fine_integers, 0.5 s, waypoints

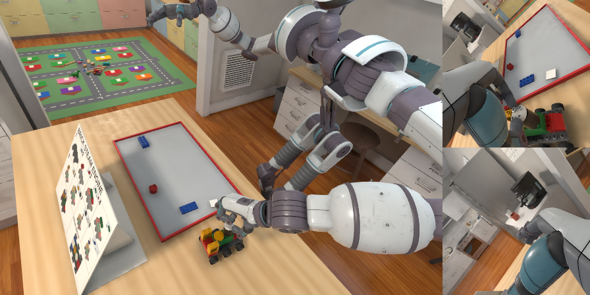R 628 -411 457, 53 81 -25, 82 -57 -9, 119, tips 21 -14 152, 30 130 154, 6 130 155. L 570 413 118, 22 2 -98, -50 86 -9, 12, tips 25 -35 134, 26 -79 136, 9 -55 79. Base. Camera 766 741 783, -29 -68 -67, -95 30 10
62832,-41116,45699,-18731,-9057,-13884,11900,2132,-1359,15191,2993,12959,15360,576,13027,15451,57048,41313,11824,-7684,28182,-534,1169,2468,-3505,13386,2612,-7887,13583,900,-5542,7889,0,0,0

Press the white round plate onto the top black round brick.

62848,-41115,45685,-18731,-9055,-13883,11900,2125,-1353,15192,2996,12954,15362,572,13023,15453,57065,41339,10560,-7693,28181,-528,0,2563,-5167,12701,2916,-6279,12812,897,-5530,7912,-8,-6,1
